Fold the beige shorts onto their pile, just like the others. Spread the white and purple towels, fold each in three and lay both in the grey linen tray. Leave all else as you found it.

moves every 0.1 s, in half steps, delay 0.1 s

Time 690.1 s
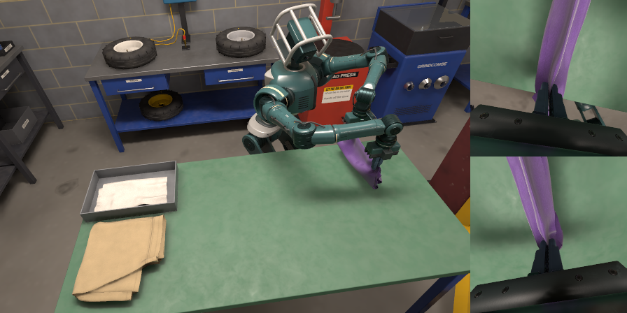C543 R627717460500600500599500513003e552674464 L621718510500600500401500486004e654656577

R497476501 L496478500
R496478500 L496480500
R497484501 L496484500
R498490499 L498492499
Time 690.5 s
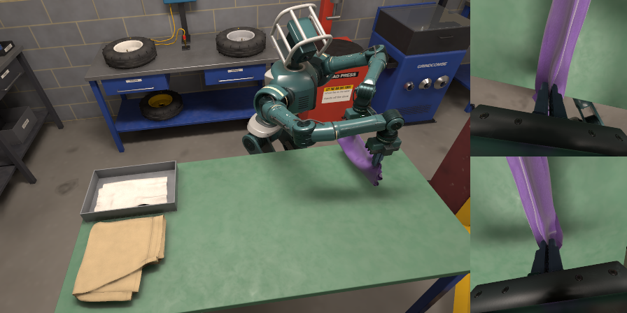C543 R626712460500600500599500514003e552672465 L620713510500600500401500486004e653654577

hold
L500500500
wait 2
R500500500500500496500 L500500500500500496500
R500500500501500489500 L500498500501500489500
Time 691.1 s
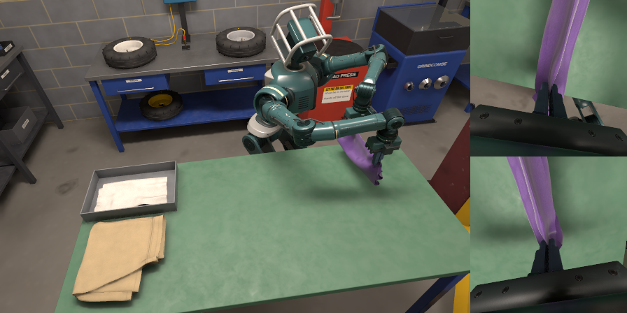C543 R626711460500600500599500514003e552671465 L620712510500600500401500486004e653654577

R500500500502500485500 L500498500502500485500
R500500500502500483500 L500498500502500483500
R500498500502500483500 L500498500502500483500
R500498500503500481500 L500496500502500480500
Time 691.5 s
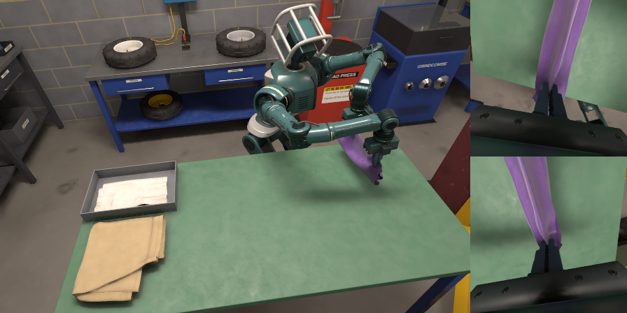C543 R626711460510600501599490514003e547673463 L620712510509600501401510486004e649651575

R500498500504500480500 L500496500503500479500
R499496497503500479500 L500498500503500479500
R499496497503500479500 L500496500503500479500
R500498500503500479500e460508494 L500496500503500479500
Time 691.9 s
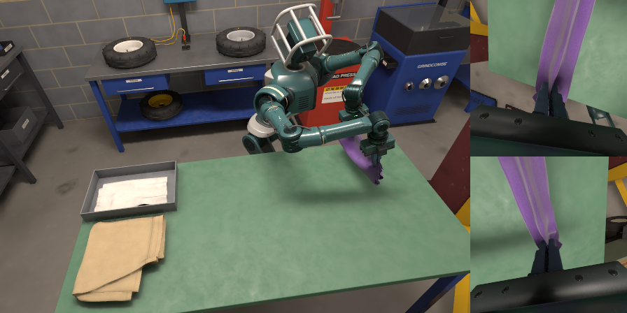C543 R626711460524597503596475513003e539675461 L620711510524597503404524486004e643648573

R500498500503500479500 L500496500504500480500
R500496500502498480500 L500496500504500480500
R500498500503498481500 L500496500502500480500
R500496500502500483500 L500496500501500482500e470486493
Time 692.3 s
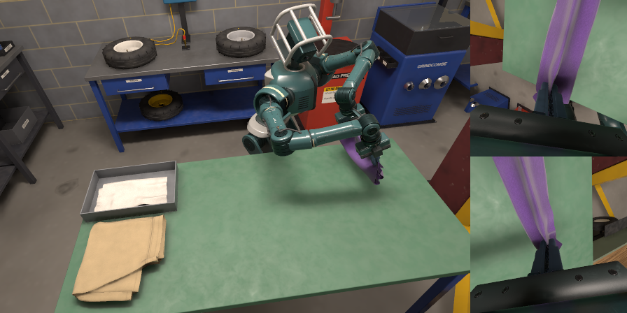C543 R626711460537593505592462513003e531678459 L620711510537593505408538487004e636645570

R498496499503500486500 L500496500502500485500
R498498499502500488500 L500498500501500489500
L500500500501500494500
hold
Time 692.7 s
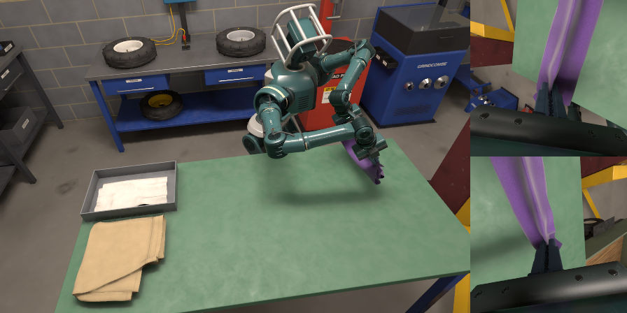C543 R625710460549587507586450512003e525680459 L620710510549587506414549488004e631644568

hold
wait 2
B499500499
B495500494
R500498500 B488499483
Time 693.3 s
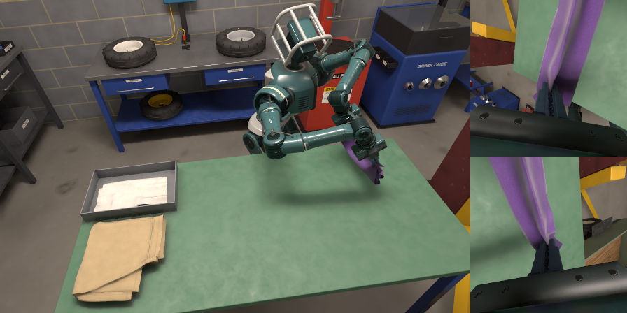C543 R625710460549587507586450512003e525680459 L620710510550587506414550488004e631643568

B480499470
B472499459
B465499449
B459500440
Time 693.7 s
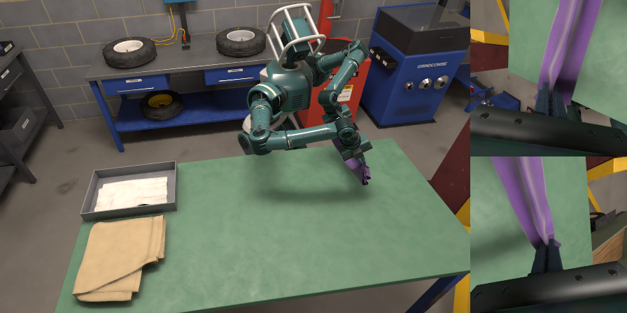C543 R608710460550587503586450505003e508680467 L607710510550587502414550495004e622644567

L499498502 B454500432
B450500428
B448501425
B448501424
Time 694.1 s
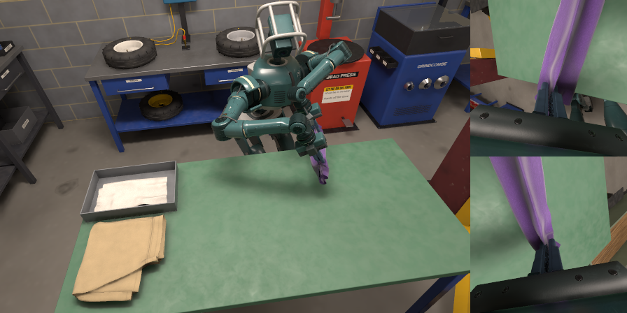C543 R567710465550587493586450488003e470680492 L576710514550586492414550512004e602643567

B449501425
B452500429
B455500433
B459500440
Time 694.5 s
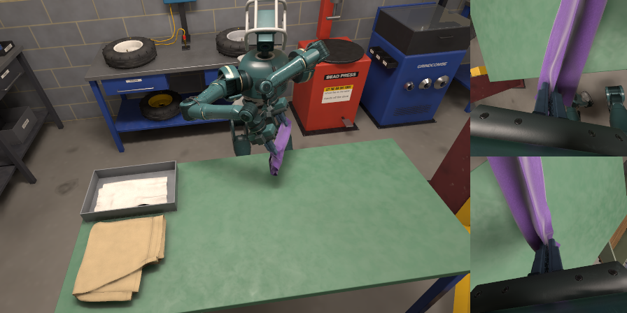C543 R523710481547586482581450469003e435680529 L542710527547586481419550531004e580643572

B465500449
B472500459
B480499470
B489499482
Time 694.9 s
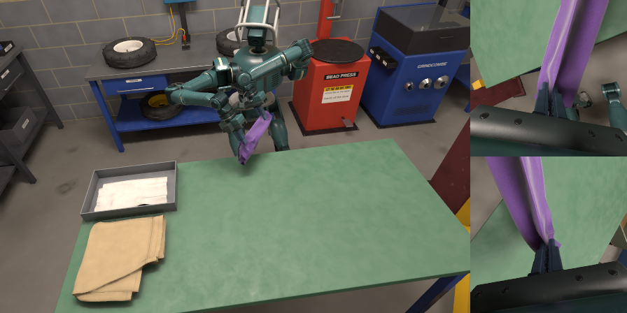C543 R494710498544586475575450457003e415680560 L521710541543586474425551544004e566643579

hold
hold
hold
hold
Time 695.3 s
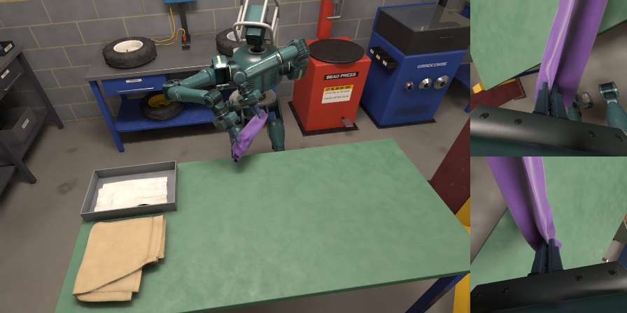C543 R489710501542587473573450454003e412680566 L517710543542586473427550546004e563643580

hold
hold
hold
hold
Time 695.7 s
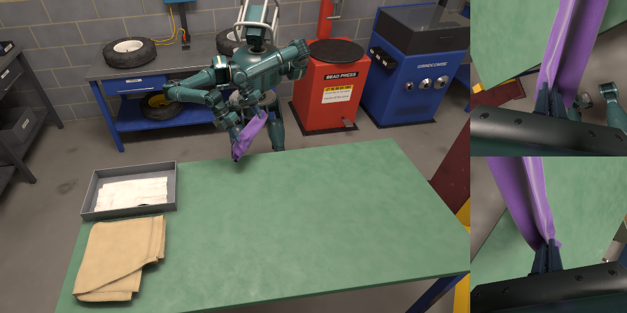C543 R489710501542587473573450454003e412680565 L517710543542586473427550546004e563643580

hold
hold
hold
hold
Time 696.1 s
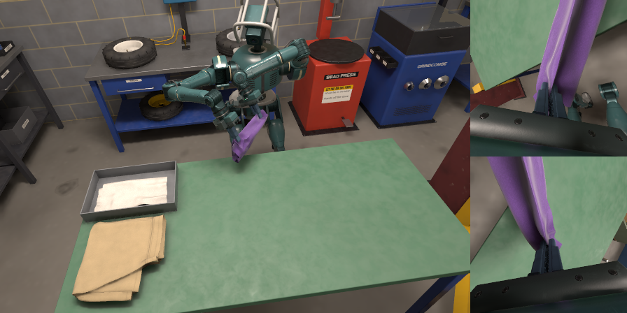C543 R489710501542587473573450454003e412680566 L517710543542586473427550546004e563643580

hold
hold
hold
hold
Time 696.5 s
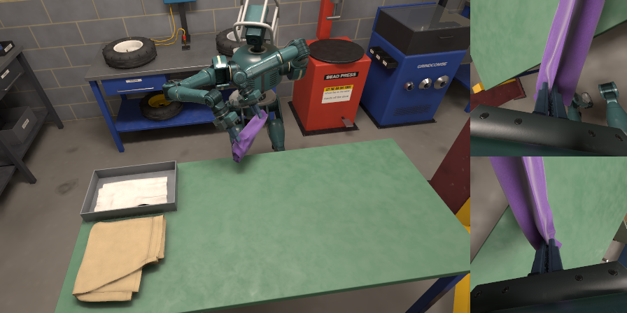C543 R489710501542587473573450454003e412680566 L517710543542586473427550546004e563643580

hold
hold
hold
hold
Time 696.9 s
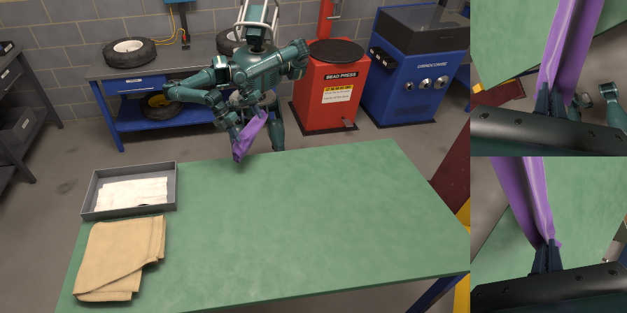C543 R489710501542587473573450454003e412680566 L517710543542586473427550546004e563643580

hold
hold
hold
hold
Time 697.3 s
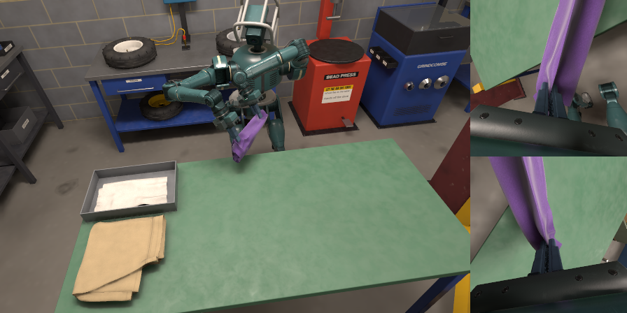C543 R489710501542587473573450454003e412680566 L517710543542586473427550546004e563643580

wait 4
R503500504502504501500 L507500499502504501500
R503500506503510504500 L514500499503508504500
R505500507504512505500 L519500499504512505500
R507500508504512505500 L522502498506514506500
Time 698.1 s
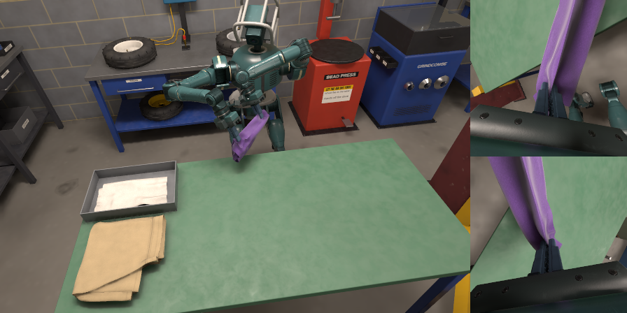C543 R490710502540588473572452450003e412680565 L519710543540587472428549549004e566643580

R508502511505514507500 L524502497506514506500
R508502511505516507500 L527500497506514506500
R508502514506516506500 L527500497508516507500
R510502515508518507500 L530502496508518507500
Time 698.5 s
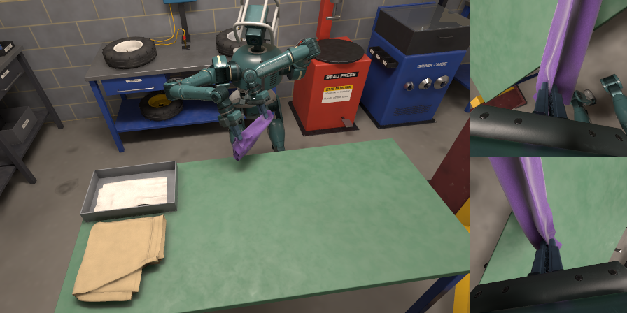C543 R491710505532590472568457441003e414678564 L525710542533590472432543559004e575643579

R512502516507518508500 L532504495507518508500
R513502518509518509500 L533504493509518509500
R513504518510520508500 L533504493510520508500
R514508519511520506500 L536506493511520506500
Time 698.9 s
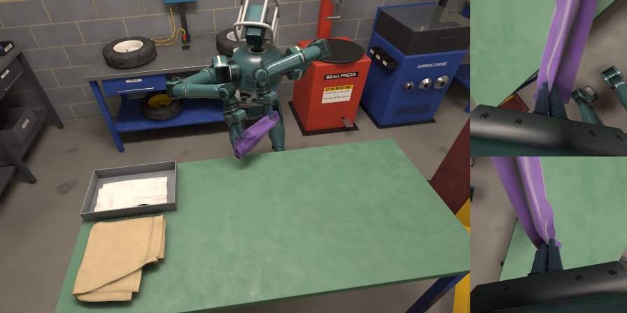C543 R494711508523594474561465429003e418675562 L531711541523594473439535571004e587644579

R515510522510520508500 L536508493511520506500
R516508520510520508500 L536508493510520508500
R516508520510520508500 L534508492512520507500
R515510522511520506500 L535508490512520507500
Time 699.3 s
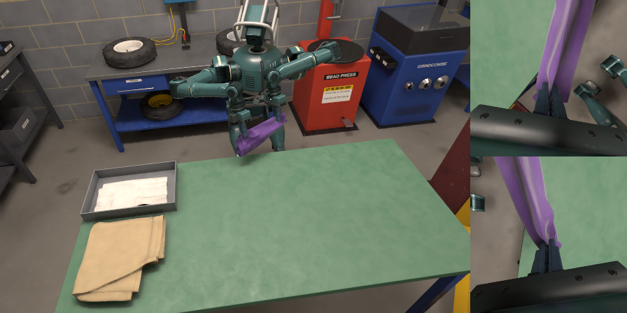C543 R497713513514596477551473418003e423673559 L539713539514596478449526582004e599648579

R517510523511520506500 L533510491513520505500
R518512521511518504500 L533512491511518504500
R520512522511518504500 L533514491511518504500
R518512521511518506500 L531514490511518504500
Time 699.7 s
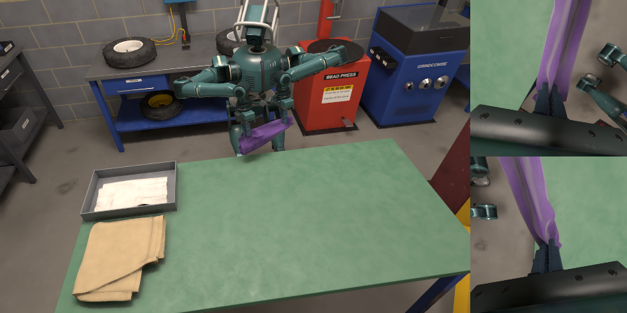C543 R501715517507599484539483409003e428672556 L547715537507598484461517591004e608653580

R518512521510516503500 L528512490512518502500
R516512520510516503500 L525512491512516502500
R516512520508516502500e517494494 L524512493512514502500
R517512519509514500500e516492495 L524512493511514501500
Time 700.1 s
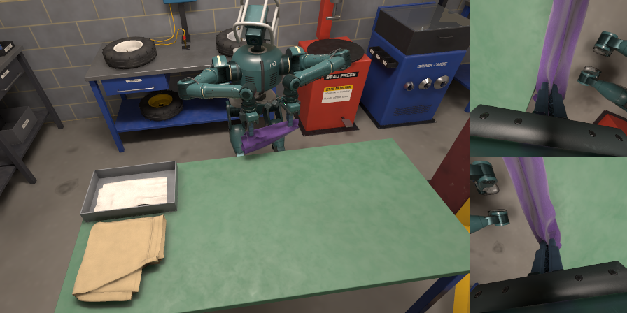C543 R504718522502600492526492404003e433672554 L553718535502600491474509596004e614658581

R516510516509512500500e515498494 L522512494511514501500
R515510515508512502500 L518512492509512500500
R513510514506512501500 L516510493507510499500
R509510512505510503500 L512508495507510499500
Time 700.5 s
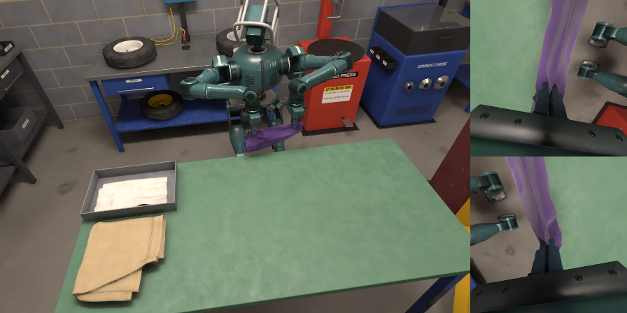C543 R507720525501600497517497402003e436671552 L557720534500600497483503598004e616662580

R505504507 L506504497
L503502499
hold
hold
hold
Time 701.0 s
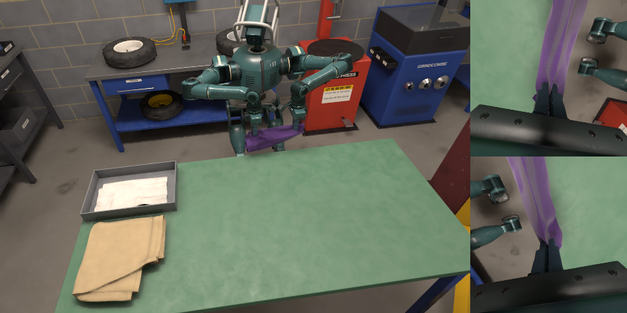C543 R509721527500600500513500401003e438671552 L559721533500600500487500599004e617663580

hold
R501500498
L499498497
R501502498500500500500
hold
R500500500
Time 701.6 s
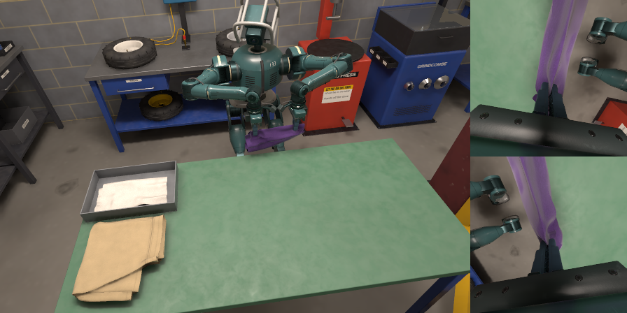C543 R509721526501600500513500401003e438671552 L559721533500600500487500599004e617663580

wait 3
R499504502 L499506502
R501508503 L501512503
R501510503 L501514503
R501510503 L499514502
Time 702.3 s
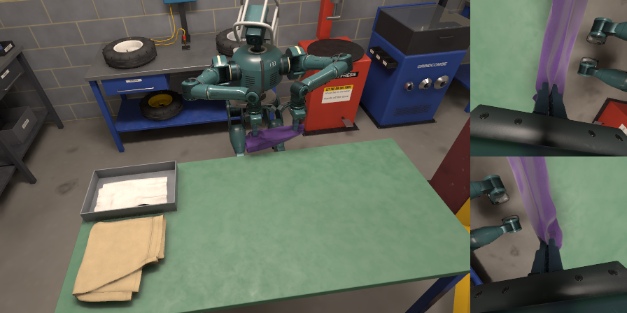C543 R509722527500600500513500401003e438672552 L558722533500600500487500599004e617663580

R499510502 L499516502
R500510500 L499516502
R500510500 L499516502
R501512503 L499516502500502500500
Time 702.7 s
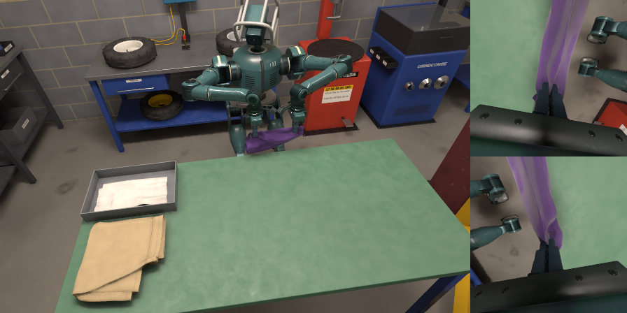C543 R509724527500600500513500401003e438673551 L558726533500600500487500599004e617665579

R499512502 L500518500
R500510500 L502518501e500502500
R500510500 L499516502
R501510503 L499514502
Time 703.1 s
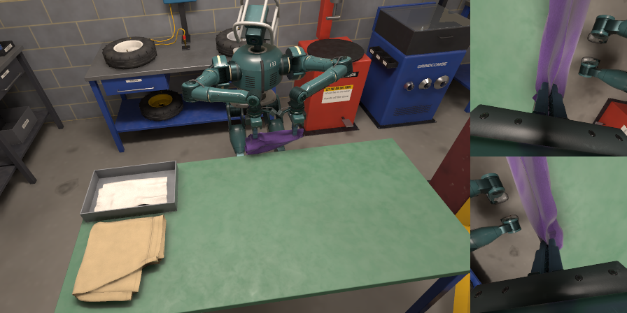C543 R509726527500600500513500401003e438674551 L558730534500600500487500599004e617666579

R499510502 L500516500
R500512500 L500518500
R500510500 L500516500
R500508500 L500514500
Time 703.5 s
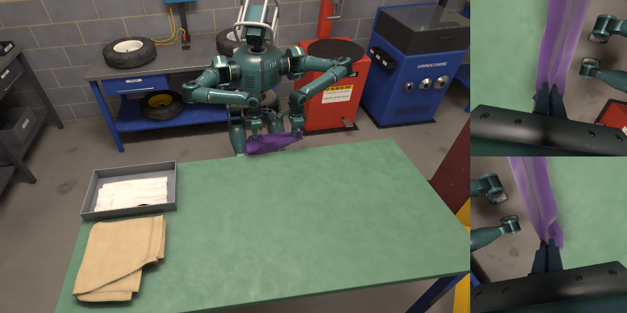C543 R509728528500600500513500401003e438675551 L558732534500600500487500599004e617667579

R500508500 L499514502
R500508500 L499514502
R500506500 L500512500
R500506500 L500510500
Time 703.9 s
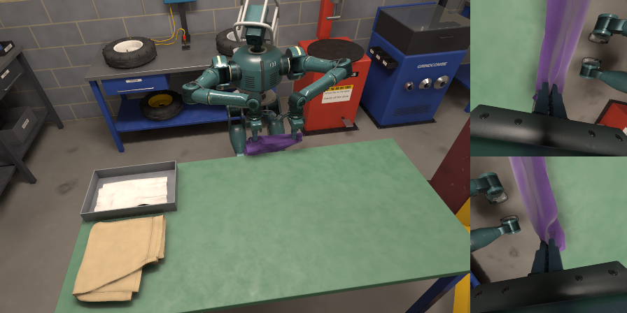C543 R509731528500600500513500401003e438676551 L558736534500600500487500599004e617669578

R501506498 L499510497
R501504494 L501510494
R502504488 L501508489
R502504480 L501508487
